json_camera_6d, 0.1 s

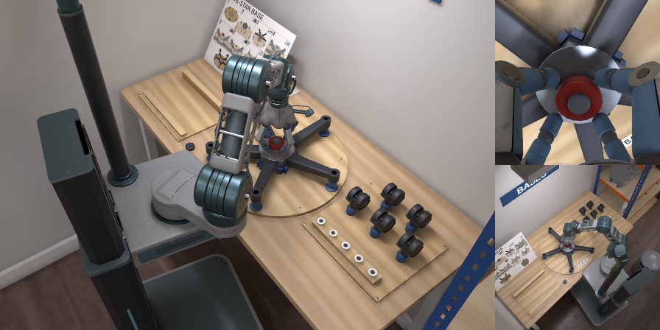R 94 -79 1504, 1 69 73, -83 41 -38, 62, tips 0 -40 157, 40 0 158, 0 41 158, -40 0 157. Base. Camera 1130, -1 -68 -73
{"arm": {"position": [0.094, -0.079, 1.504], "rotation": [0.554, 0.604, -0.573, -0.833, 0.407, -0.375], "gripper": 0.062, "thumb": [0.000, -0.040, 0.157], "index": [0.040, 0.000, 0.158], "middle": [0.000, 0.041, 0.158], "ring": [-0.040, 0.000, 0.157]}, "base": [0.000, 0.000, 0.000]}

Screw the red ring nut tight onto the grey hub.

{"arm": {"position": [0.094, -0.079, 1.504], "rotation": [0.552, 0.605, -0.574, -0.834, 0.406, -0.374], "gripper": 0.054, "thumb": [0.000, -0.036, 0.157], "index": [0.034, 0.000, 0.158], "middle": [0.000, 0.036, 0.158], "ring": [-0.035, 0.000, 0.157]}, "base": [0.000, 0.000, 0.000]}
